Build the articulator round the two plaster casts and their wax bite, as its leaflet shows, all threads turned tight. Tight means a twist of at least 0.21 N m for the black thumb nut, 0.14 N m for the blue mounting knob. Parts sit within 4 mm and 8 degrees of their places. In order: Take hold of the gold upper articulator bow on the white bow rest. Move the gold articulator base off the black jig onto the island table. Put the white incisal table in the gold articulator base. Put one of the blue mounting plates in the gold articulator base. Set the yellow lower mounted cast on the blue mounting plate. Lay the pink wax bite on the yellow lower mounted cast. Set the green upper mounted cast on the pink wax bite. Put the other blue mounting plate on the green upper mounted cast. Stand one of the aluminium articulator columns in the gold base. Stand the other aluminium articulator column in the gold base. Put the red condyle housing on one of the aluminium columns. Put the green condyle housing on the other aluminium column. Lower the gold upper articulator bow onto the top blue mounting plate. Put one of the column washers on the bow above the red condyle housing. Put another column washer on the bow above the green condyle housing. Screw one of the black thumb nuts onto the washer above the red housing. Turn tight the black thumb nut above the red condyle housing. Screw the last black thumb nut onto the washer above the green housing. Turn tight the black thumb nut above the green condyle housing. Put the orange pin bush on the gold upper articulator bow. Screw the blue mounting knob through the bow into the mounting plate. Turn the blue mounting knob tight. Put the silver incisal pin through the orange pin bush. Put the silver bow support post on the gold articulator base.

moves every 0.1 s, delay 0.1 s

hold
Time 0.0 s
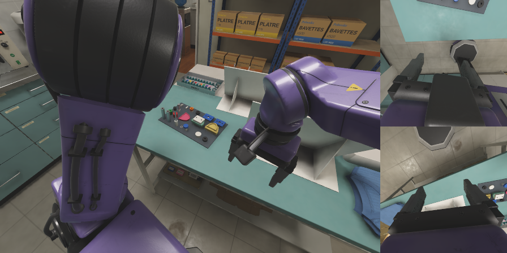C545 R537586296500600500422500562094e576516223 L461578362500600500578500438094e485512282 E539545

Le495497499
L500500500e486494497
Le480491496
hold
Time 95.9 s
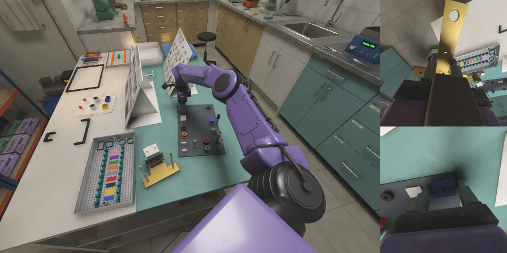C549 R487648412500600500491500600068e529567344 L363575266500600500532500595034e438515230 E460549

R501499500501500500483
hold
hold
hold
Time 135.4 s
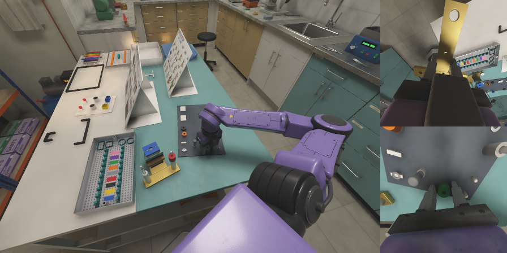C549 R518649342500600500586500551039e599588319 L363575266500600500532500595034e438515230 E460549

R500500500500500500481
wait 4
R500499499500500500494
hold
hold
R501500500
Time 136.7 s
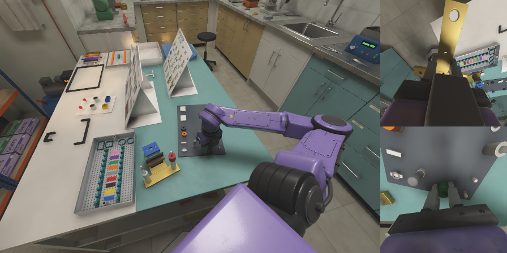C549 R518648342500600500586500551025e599588319 L363575266500600500532500595034e438515230 E460549

R486466498
R473458496
R456458495e463424538
R443462492e447413538
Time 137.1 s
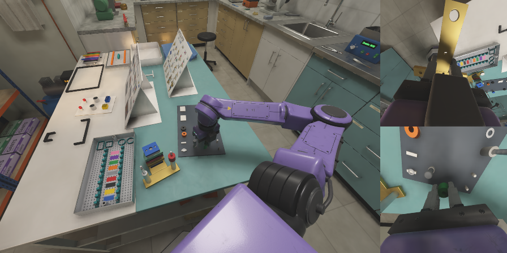C549 R511636341500600501586499552025e593575326 L363575266500600500532500595034e438515230 E460549

R434467487e435421533
R432468480
R434469473
R439468466
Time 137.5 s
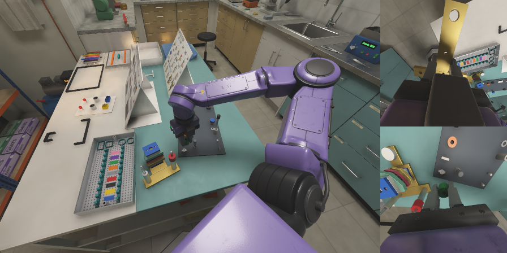C549 R489625335501600501586499551025e571551336 L363576266500600500532500595034e439515230 E460549

R444468459
R447468454
R451469450
R455470450
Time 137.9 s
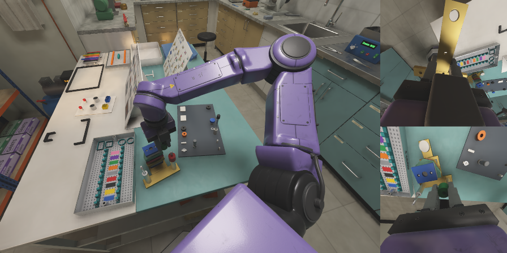C549 R471614321501600501586499551025e551541336 L363575266500600500532500595034e438515230 E460549

R463474454
R471479462
R481486473
R488491482
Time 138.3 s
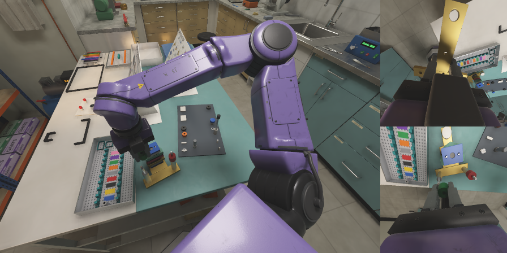C549 R460606307500600501586499552025e538535333 L363576267500600500532500595034e438515230 E460549

L501499500
R498498496
hold
hold
hold
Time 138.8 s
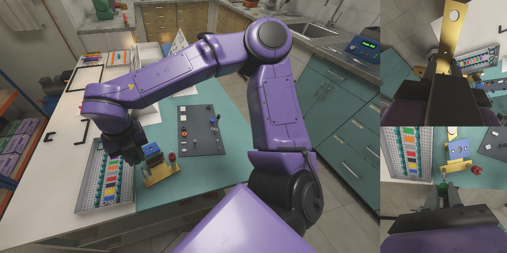C549 R458605305500600500586500551025e536535332 L363575266500600500532500595034e438515230 E460549

R500500500
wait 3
R501508500
R501516501
R502523501
R501523501
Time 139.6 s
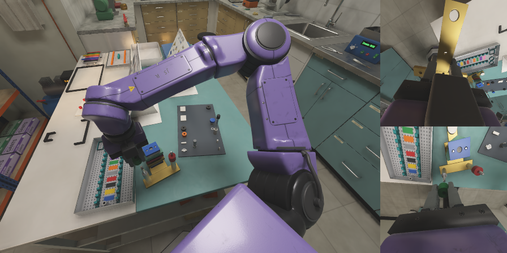C549 R458608305500600500586500551025e535536333 L363575266500600500532500595034e438515230 E460549

R501519500
R501515500
R501512500
R500510500
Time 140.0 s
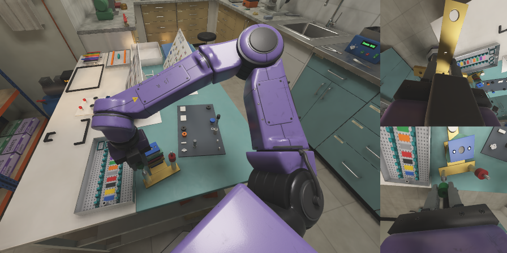C549 R459615305500600500586500551025e534538334 L363575266500600500532500595034e438515230 E460549

hold
R500503499
hold
hold
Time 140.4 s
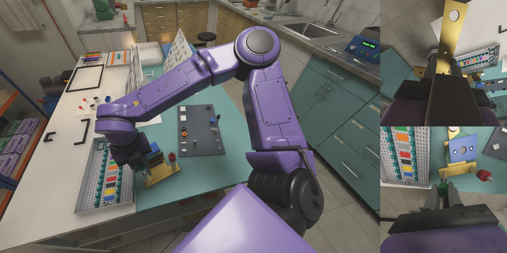C549 R459617305500600500586500551025e534539335 L363576266500600500532500595034e438515230 E460549

hold
R501508500
R500516500
R501524500
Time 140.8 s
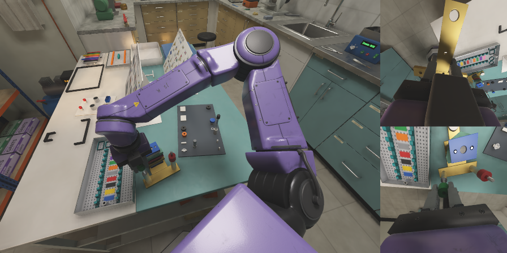C549 R459619305500600500586500551025e533540335 L363575266500600500532500595034e438515230 E460549

R500525501
R501522500
R500516500
hold
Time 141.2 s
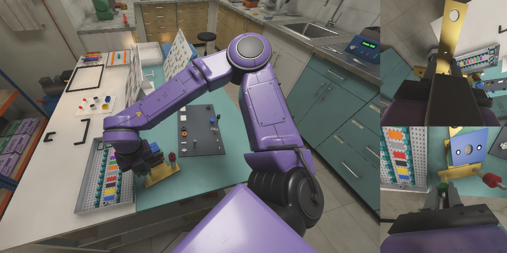C549 R459627305500600500586500551025e531543336 L363575266500600500532500595034e438515230 E460549

hold
hold
hold
R501500500500500500510
hold
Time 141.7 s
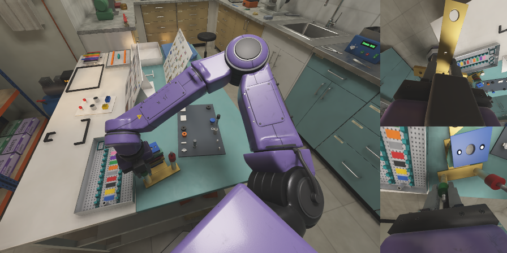C549 R459628305500600500586500551025e531543336 L363576266500600500532500595034e438515230 E460549

hold
R500500500
R500493500
R500480500
R501462502500499500500
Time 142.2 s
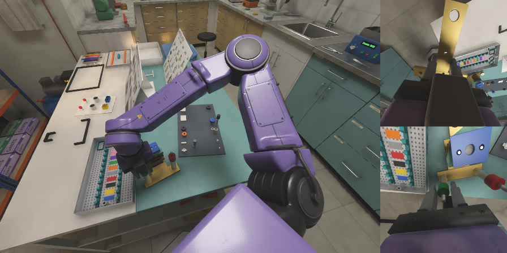C549 R459627305500600500586500552035e532542336 L363576266500600500532500595034e438515230 E460549

R504446506500496500500
R512448520500487500500
R524465539500475500500
R535487556500462499500
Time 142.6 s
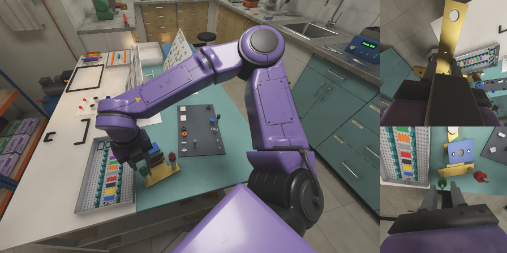C549 R461611309500600500581500558035e541538335 L363576266500600500532500595034e438515230 E460549

R541500566500453499500
R535505556500458499500 L501499501e496497493
R522504534500473500500 Le489492480
R509502513 Le480488468
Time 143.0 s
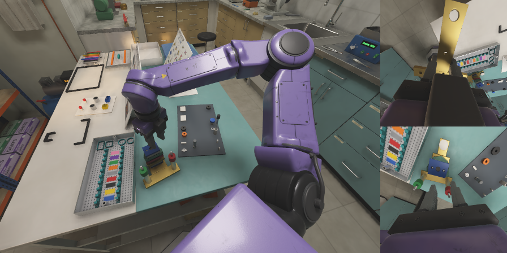C549 R472610328499600499545501589035e556542335 L363575266500600500532500595034e437514227 E460549

Le474488461
Le470491459
Le468495459
Le466500460
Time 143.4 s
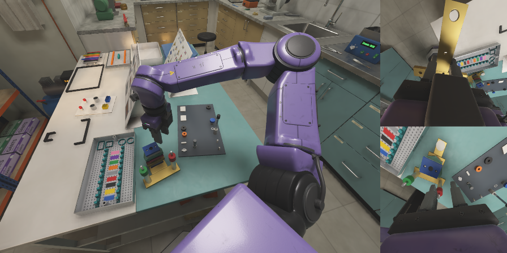C549 R474610330500600500540500592035e557542336 L363576266500600500532500595034e428510215 E460549

Le464505462
Le462509464
Le462514466
Le461518469
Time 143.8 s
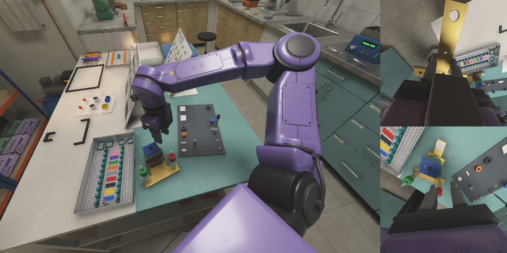C549 R473610330500600500540500592035e556542336 L363575266500600500532500595034e415513201 E460549

Le462522472
L501499501e462526476
Le464529480
Le465531483
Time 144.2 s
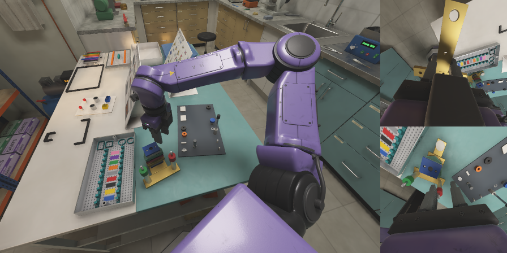C549 R474610330500600500540500592035e557542336 L363575266500600500532500595034e403521193 E460549

Le468532487
R506500510500491500500 L505500502500501499500e475527492
R519503529500473500500 L514503507500502499500e486517498
R531505548500457500500 L528505515500505500500e496505504
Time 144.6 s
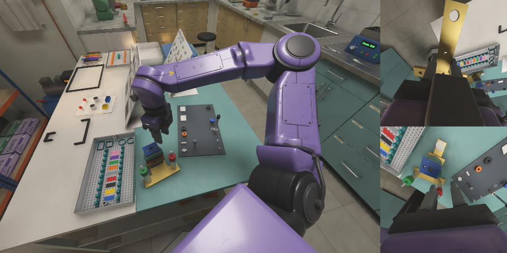C549 R474610332500600500535500594035e559543336 L364576267500600500532500595034e394530190 E460549

R540508557500447500500 L544507524500508500500e503496510
R544511557500443500500 L556509530500512500500e506493515
R546513554501442500500 L561511533500514500500e507492521
R548517551501442499500 L562512533500516500500e508493525
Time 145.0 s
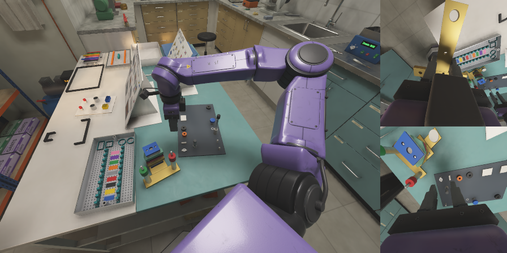C549 R487613350499600499475500597035e570549334 L378578275500600500542500591034e395529194 E460549

R550520548501442499500 L562512533501517500500e509493528
R553523546501443499500 L563512533501518499500e510494532
R557527543500444500500 L564512534500518499500e512495535
R560530539500448499500 L564512534500518499500e514496539
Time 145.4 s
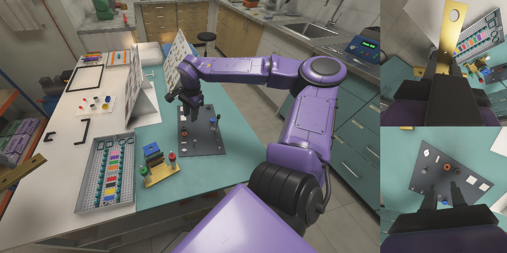C549 R504620367499600500420500560035e581557332 L399583286500600500559500581034e398526204 E460549

R559531535500453499500 L564513534500519500500e516498541
R553529529501461499500 L564513534501518499500e518500542
R541523522501472499500 L564512534501517499500e521501543
R528515514501483499500 L563512534501516499500e525503544
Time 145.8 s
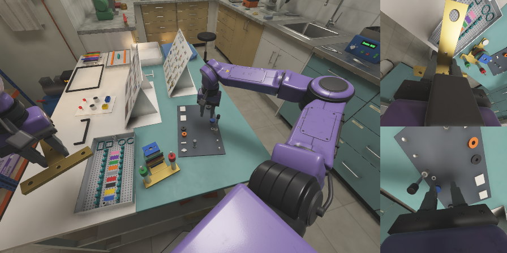C549 R522630379499600500401499511035e590568328 L420587298500600499575501566034e404526218 E460549

R514507507500492499500 L563512534501515500500e529504545
L562513534501512500500e532507545
R501500500 L563512534e537508544
L562514534e539511543
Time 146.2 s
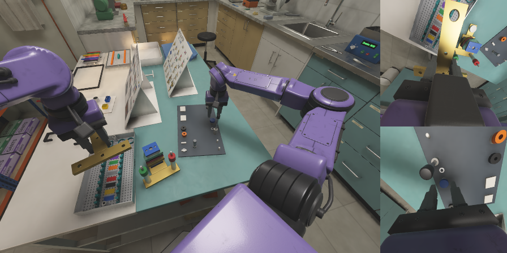C549 R527633381500600500400500500035e591570327 L441591310500600500585500553034e414528234 E460549

L560518532
L551524528
R500500500 L536529519
L520529511
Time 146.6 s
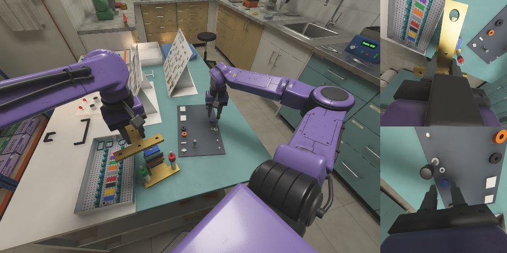C549 R527633381500600500400500500035e591570327 L460598321500600500585500552034e427533246 E460549

L508523505
L502515502
L500506500500501500500
hold
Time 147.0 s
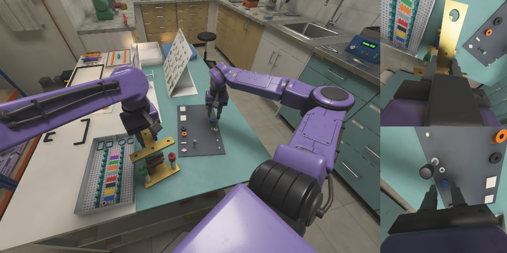C549 R527633381500600500400500500035e591570327 L464606323500600500585500552034e429535249 E460549

hold
hold
hold
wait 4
L502509496e496504501
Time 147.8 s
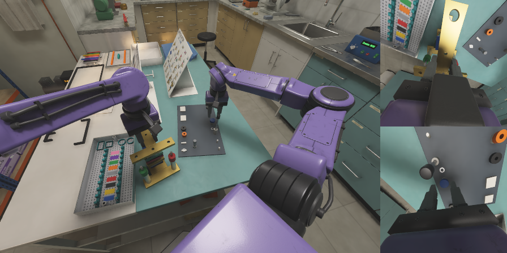C549 R527633381500600500400500500035e591570327 L464606323500600500586500552034e428535248 E460549

L503518493500499500500
L504525493
L502523495
L502519497
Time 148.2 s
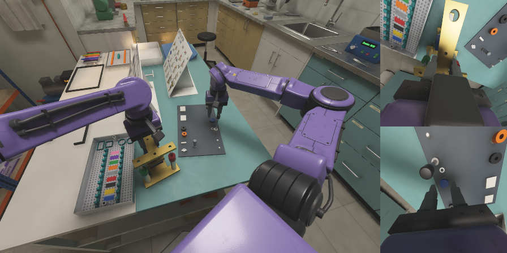C549 R527633381500600500400500500035e591570327 L465613321500600500585500552034e427537249 E460549

L501515498
L500512499
L500511500
hold
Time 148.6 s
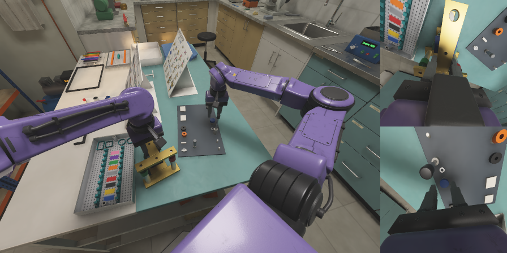C549 R527633381500600500400500500035e591570327 L465618321500600500585500552034e427538250 E460549

L500503500
hold
L500499499
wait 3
L500503500
L500507499
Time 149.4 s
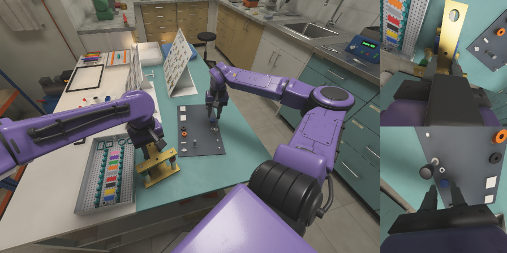C549 R527633381500600500400500500035e591570327 L465619321500600500585500552034e427538250 E460549

L500510499
L500509499
hold
hold
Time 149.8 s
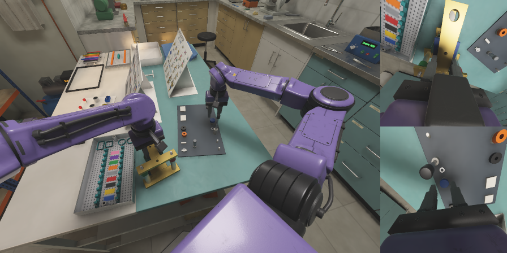C549 R527633381500600500400500500035e591570327 L465622321500600500585500552034e427539251 E460549

hold
R500505494500500500494 L499501500500500500510
R500510489 L499501500500500500508
R500514485
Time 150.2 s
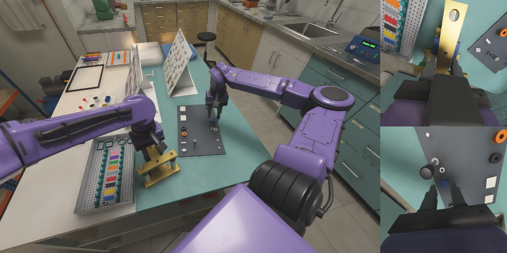C549 R527633381500600499400500500029e592572327 L465623321500600500585500552044e427540251 E460549

R500513485
R500509489
L500498499
L499488499e496497497
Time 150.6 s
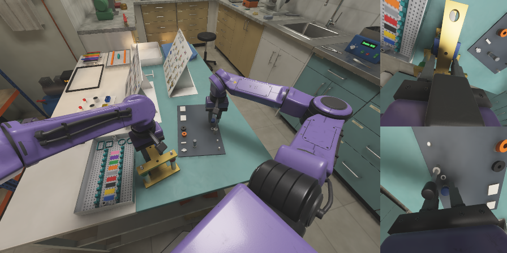C549 R527637376500600500400500500029e594578325 L465623321500600500585500552042e427540251 E460549

L496477497
L483472489
L468475478
L455481470e463482466
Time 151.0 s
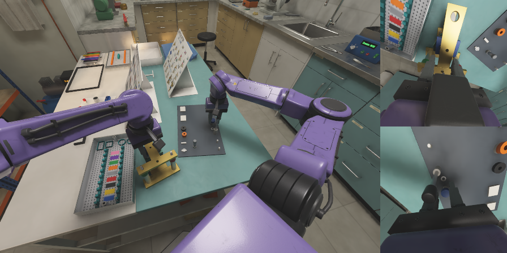C549 R527638376500600499400500500029e594578325 L462616319500600500585500552042e423535246 E460549

R499499500501500500500 L448487465e459486462
L447490464e459490459
L446491464e463492457
L447491463e465494456
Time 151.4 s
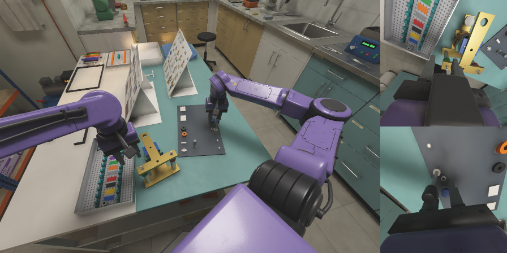C549 R528638376500600500400500500029e594578325 L446611307500600501585500552042e410531233 E460549

L446492463e467497454
L446492463e470499454
L446493463e473502453
L446492464e475504452
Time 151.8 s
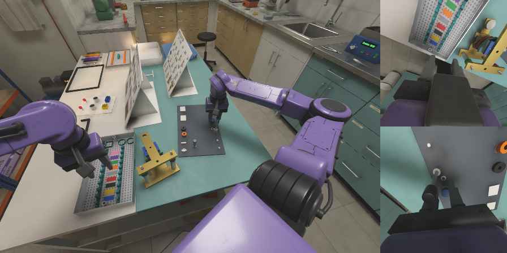C549 R527638376500600500400500500029e594578325 L428608295500600501585499552042e399530217 E460549

L446492464e478507452
L447492464e480509453
L449492465e484511455
L457494470e488510463
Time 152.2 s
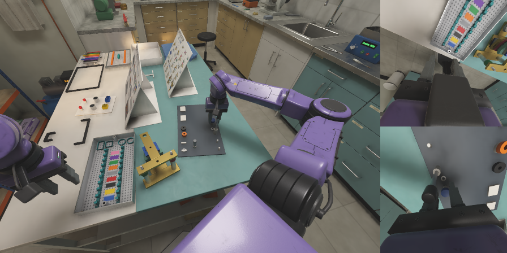C549 R527638376500600500400500500029e594578325 L410606283500600501585499552042e392533200 E460549

L467495477
R500500500 L480497487
hold
hold
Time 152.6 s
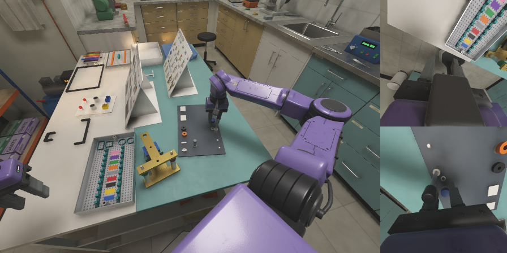C549 R528637376500600500400500500029e594578325 L399604275500600500585499552042e390535193 E460549

hold
hold
R500506499
R500513499
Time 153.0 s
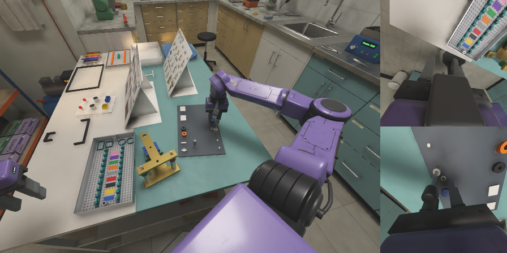C549 R527638376500600500400500500029e594578325 L399604275500600500585500552042e390535193 E460549

R500519500
R500521500
R500521500
R500519500
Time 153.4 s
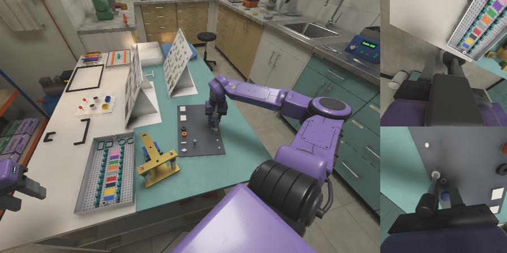C549 R527644376500600500400500500029e593576326 L399604275500600500585500552042e390535193 E460549

R500517500
R500514500
hold
hold
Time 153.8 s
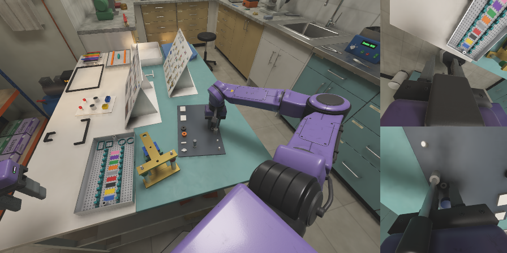C549 R528650376500600500400500500029e592574327 L399604275500600500585500552042e390535193 E460549

hold
R500500500
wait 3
R500500500500500500497
hold
hold
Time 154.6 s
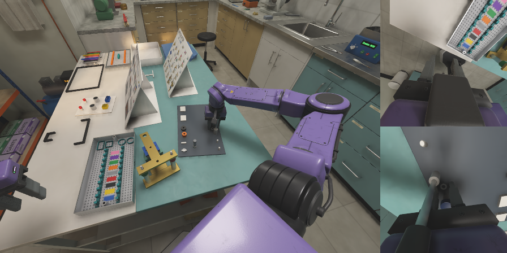C549 R528650376500600500400500500026e592574327 L399604275500600500585500552042e390535193 E460549

R500500500500500500497
hold
R500500500500500500497
hold
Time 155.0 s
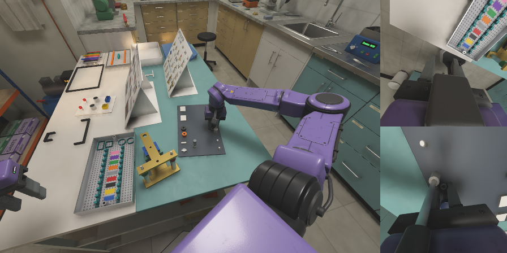C549 R528650376500600500400500500020e592574327 L399604275500600500585500552042e390535193 E460549

R500500500500500500497
hold
R500500500500500500497
hold
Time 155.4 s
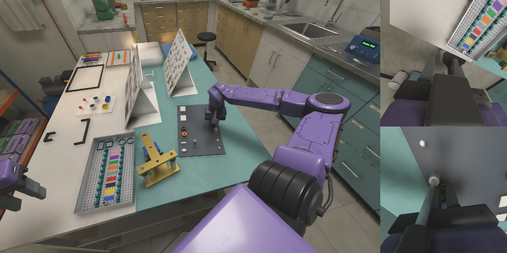C549 R528650376500600500400500500015e592574327 L399604275500600500585500552042e390535193 E460549

R500500500500500500497
hold
hold
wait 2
R500493500
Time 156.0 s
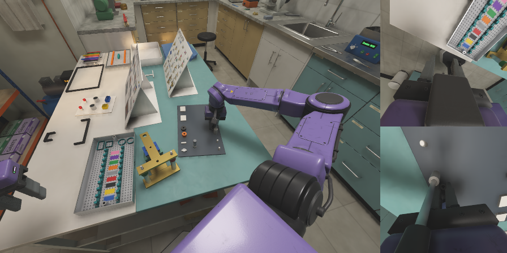C549 R528650376500600500400500500015e592574327 L399604275500600500585500552042e390535193 E460549

R500485500
R500474500
R499466499
R497457499
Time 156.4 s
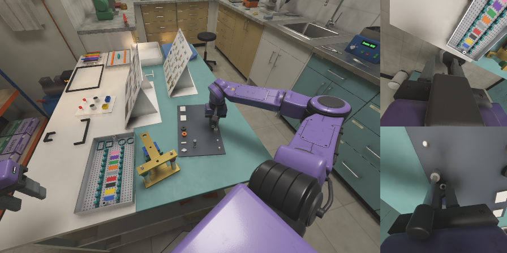C549 R527643376500600500400500500015e594577325 L399604275500600500585500552042e390535193 E460549

R492451500
R479448501e487466511
R465447501e475451517
R452450495e467448519
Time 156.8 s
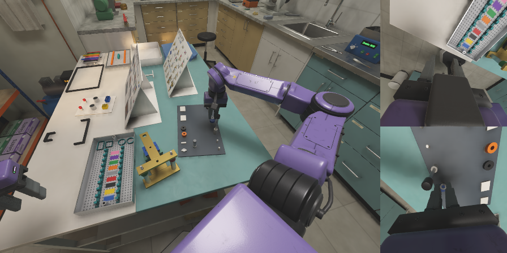C549 R522626377500600500400500501015e590569328 L399604275500600500585500552042e390535193 E460549

R447454486
R449463471
R455473456
R462483443 L501500499
